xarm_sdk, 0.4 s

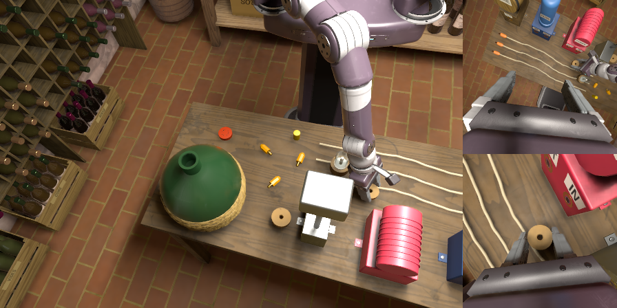R 460 163 46, 14 33 -93, 92 -40 -1, 47. L 308 395 407, 37 6 -93, 17 -99 0, 94. Base. Camera 895 -21 1037, -43 -23 -88, -24 96 -13
right.set_servo_cartesian([460.4, 163.0, 45.8, -179.5, -21.0, 66.4])
right.set_gripper_position(428)
left.set_servo_cartesian([308.1, 394.9, 406.8, 179.7, -21.9, 9.8])
left.set_gripper_position(850)
base.move(0.0, 0.0, 0.0)

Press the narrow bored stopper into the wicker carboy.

right.set_servo_cartesian([461.5, 136.6, 111.0, -179.6, -21.1, 64.1])
right.set_gripper_position(335)
left.set_servo_cartesian([308.0, 394.9, 406.9, 179.7, -21.9, 9.8])
base.move(0.1, 0.0, 0.0)
